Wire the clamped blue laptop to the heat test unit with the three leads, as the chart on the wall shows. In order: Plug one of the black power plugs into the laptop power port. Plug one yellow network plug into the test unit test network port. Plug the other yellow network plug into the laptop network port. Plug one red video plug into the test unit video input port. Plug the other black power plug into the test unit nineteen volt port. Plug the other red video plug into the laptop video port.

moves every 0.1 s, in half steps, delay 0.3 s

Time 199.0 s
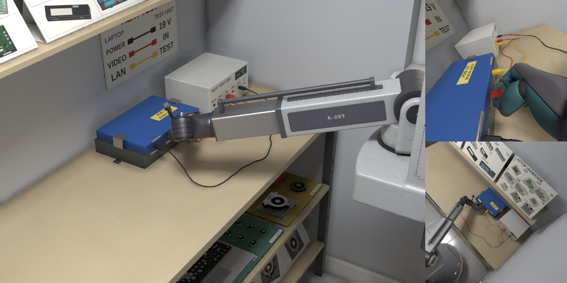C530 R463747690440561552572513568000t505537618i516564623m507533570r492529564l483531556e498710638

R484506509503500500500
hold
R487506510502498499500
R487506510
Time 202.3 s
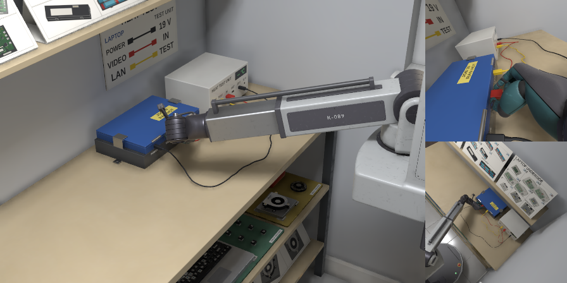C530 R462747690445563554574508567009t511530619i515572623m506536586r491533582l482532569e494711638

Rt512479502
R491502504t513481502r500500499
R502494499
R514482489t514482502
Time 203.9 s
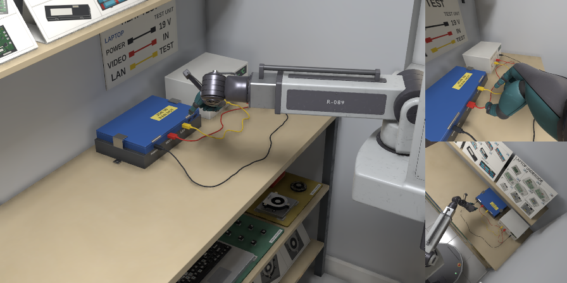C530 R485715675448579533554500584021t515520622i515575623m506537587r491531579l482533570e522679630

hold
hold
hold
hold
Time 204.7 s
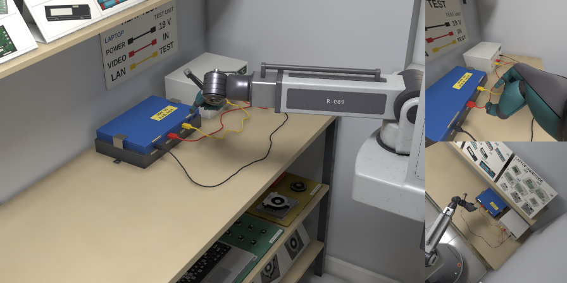C530 R485715675448579533553500585021t515520622i515575623m506537587r491531579l482533570e523678629

hold
hold
hold
hold
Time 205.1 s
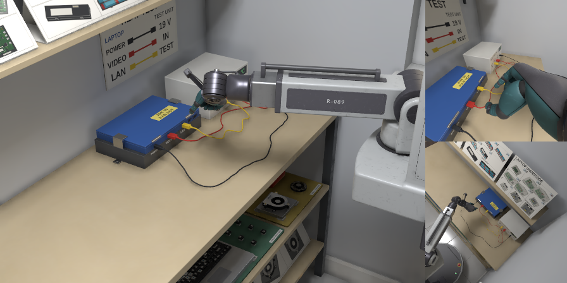C530 R485715675448579533553500585021t515520622i515575623m506537587r491531579l482533570e523678629

done
